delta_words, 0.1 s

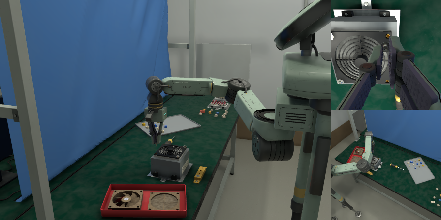R -49 545 1236, 1 100 -1, -94 1 35, 7. Base. Camera 712, -1 31 95, 100 2 0

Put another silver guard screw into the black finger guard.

R left 3 down 17 away 1 tipleft 1 close 1 B500500500
